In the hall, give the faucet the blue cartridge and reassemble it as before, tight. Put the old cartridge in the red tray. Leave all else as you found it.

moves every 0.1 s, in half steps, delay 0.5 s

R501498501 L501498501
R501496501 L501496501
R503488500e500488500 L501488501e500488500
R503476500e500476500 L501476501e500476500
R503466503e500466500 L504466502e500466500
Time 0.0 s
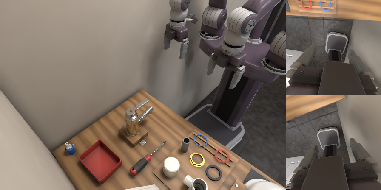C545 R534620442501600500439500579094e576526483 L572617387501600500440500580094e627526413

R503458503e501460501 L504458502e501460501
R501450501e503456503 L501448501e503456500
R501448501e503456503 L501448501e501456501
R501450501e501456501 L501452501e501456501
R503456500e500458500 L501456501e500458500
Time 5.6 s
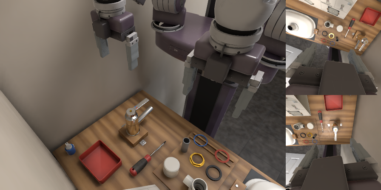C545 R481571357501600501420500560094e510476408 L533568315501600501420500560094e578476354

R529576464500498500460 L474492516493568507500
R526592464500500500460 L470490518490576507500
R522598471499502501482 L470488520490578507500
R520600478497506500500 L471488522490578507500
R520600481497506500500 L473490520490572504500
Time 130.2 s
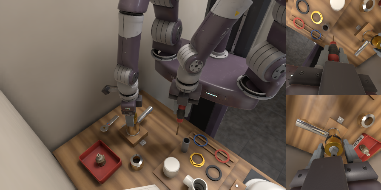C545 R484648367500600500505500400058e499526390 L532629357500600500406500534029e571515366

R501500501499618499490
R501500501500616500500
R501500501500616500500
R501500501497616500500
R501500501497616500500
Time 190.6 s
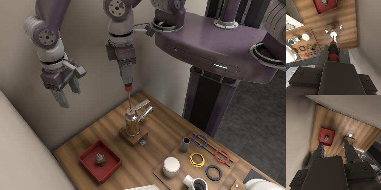C545 R438606356500600500528500596059e478502389 L484594365500600500459500591029e542498369

L504498502500478500500
L503498500500496500500
hold
hold
L503502503500472500500
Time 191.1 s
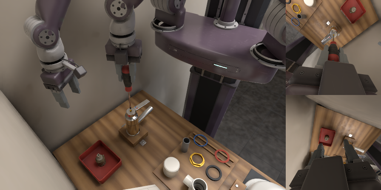C545 R438606356500600500528500596059e478502389 L485594365500600500400500506029e543497368

L501508504501448501500
L501512501501464501500
L503514500500496500500
L503510500500546500500
L500504500499590501500
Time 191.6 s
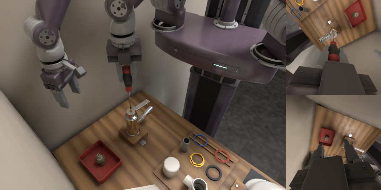C545 R438606356500600500528500596059e478502389 L485594365500600500400500496029e543497368

L499504501499608501500
L499504501500614500500
L500504503500614500500
L501504504500612500500
L501504504500612500500
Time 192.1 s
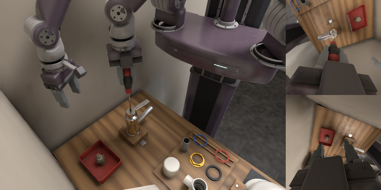C545 R438606356500600500528500596059e478502389 L485597365500600500401500486029e542499368

L501504504500614500500
L504504504500612500500
L504504504500614500500
L506504503500614500500
L506504503500612500500
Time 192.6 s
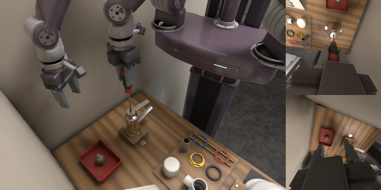C545 R438606356500600500528500596059e478502389 L484597365500600499438501579029e541499369

L507504504500612500500
L507504504500612500500
L507504502500614500500
L508504500500614500500
L508504500500612500500
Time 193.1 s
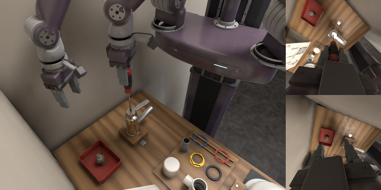C545 R438606356500600500528500596059e478502389 L484597366500600500540501592029e541499369

L508504500499612499500
L507504499497612500500
L509504497500612500500
L507504496500614500500
L507502496499606501500
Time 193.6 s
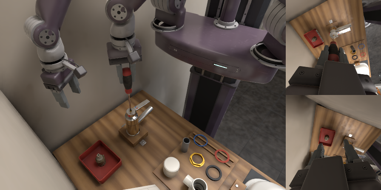C545 R438606356500600500528500596059e478502389 L485597367499600500600501509029e542499369

L506490497499566501500
L503480500499516499500
L503480503500456500500
L504492504500406500500
L501496504500388500500
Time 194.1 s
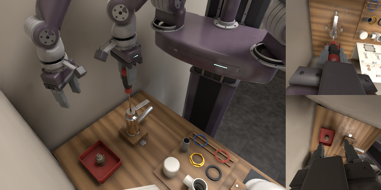C545 R438606356500600500528500596059e478502389 L486597367500600501556501417029e542498369

L500498503500386500500
L499498501501384501500
L499498501501384501500
L499498501500384500500
L500498500500384500500
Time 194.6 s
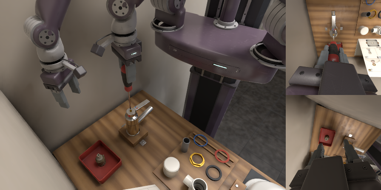C545 R438606356500600500528500596059e478502389 L486594367500600500562500422029e544497369

L499498499501386501500
L499498499501386501500
L500498497501384501500
L502498496501384501500
L502498496501386499500
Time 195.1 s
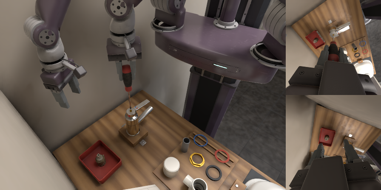C545 R438606356500600500528500596059e478502389 L485594367500600500598500521029e543498369

L502498496501384499500
L504498496501384501500
L507496496501386501500
L509496497500384500500
L507498499500384500500
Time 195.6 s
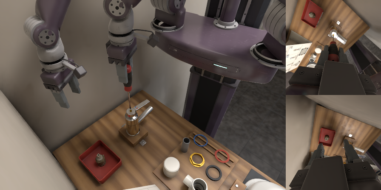C545 R438606356500600500528500596059e478502389 L484594366499600500524500597029e542498369

L506498500501386501500
L507498499501392501500
L506498500500434500500
L503498500500478500500
hold
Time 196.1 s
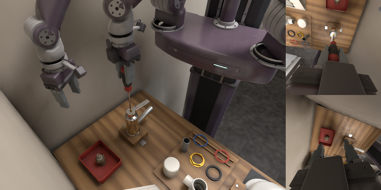C545 R438606356500600500528500596059e478502389 L484594365500600500423500564029e542498368

hold
L504502502500472500500
L506508503500448500500
L506514503500462500500
L504514502500496500500
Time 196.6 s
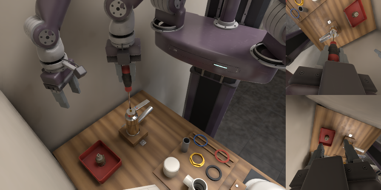C545 R438606356500600500528500596059e478502389 L485594365500600500400500496029e543498368

L503508500500546500500
L500504500499590501500
L500504500500610500500
L499504501500612500500
L499504501500612500500
